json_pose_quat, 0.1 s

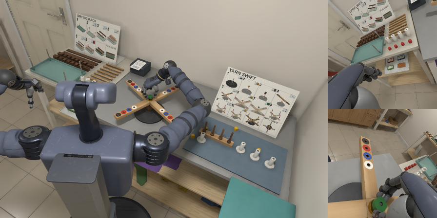R 567 -184 136, 0 0 -100, -10 100 0, 21, tips 16 29 124, 24 66 125, 6 64 124, -10 40 62, -21 40 56. L 380 372 242, 0 0 -100, -100 0 0, 96, tips 15 12 123, 21 -106 124, 4 -106 125, -13 -107 122, -28 -104 102. Base. Camera -444 -218 1009, 72 -4 -69, 1 -100 7
{"right": {"position": [0.567, -0.184, 0.136], "rotation": [0.002, 0.048, -0.999, 0.001], "gripper": 0.021, "thumb": [0.016, 0.029, 0.124], "index": [0.024, 0.066, 0.125], "middle": [0.006, 0.064, 0.124], "ring": [-0.010, 0.040, 0.062], "little": [-0.021, 0.040, 0.056]}, "left": {"position": [0.380, 0.372, 0.242], "rotation": [0.000, 0.707, -0.707, 0.000], "gripper": 0.096, "thumb": [0.015, 0.012, 0.123], "index": [0.021, -0.106, 0.124], "middle": [0.004, -0.106, 0.125], "ring": [-0.013, -0.107, 0.122], "little": [-0.028, -0.104, 0.102]}, "base": [0.000, 0.000, 0.000]}

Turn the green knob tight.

{"right": {"position": [0.566, -0.183, 0.137], "rotation": [0.002, -0.063, -0.998, 0.000], "gripper": 0.007, "thumb": [0.016, 0.045, 0.119], "index": [0.023, 0.058, 0.123], "middle": [0.006, 0.057, 0.122], "ring": [-0.010, 0.040, 0.059], "little": [-0.021, 0.040, 0.055]}}
